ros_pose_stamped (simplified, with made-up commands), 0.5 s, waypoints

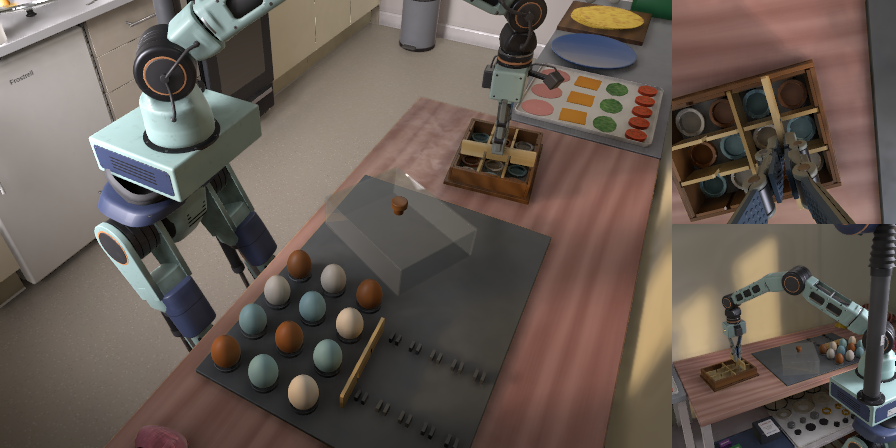R 577 352 88, 5 0 -100, 10 -99 0, 4. Base. Camera 737 -642 720, -36 65 -67, 87 49 0
pose: {position: {x: 0.5768, y: 0.3518, z: 0.0885}, orientation: {x: 0.998, y: 0.052, z: 0.027, w: 0.001}}
gripper: {position: 0.0037}
base: {forward: 0.0000, left: 0.0000, turn_left: 0.000}

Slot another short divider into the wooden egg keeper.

pose: {position: {x: 0.5746, y: 0.3536, z: 0.0819}, orientation: {x: 0.998, y: 0.052, z: 0.029, w: 0.000}}
gripper: {position: 0.0000}
base: {forward: -0.0001, left: -0.0001, turn_left: 0.000}
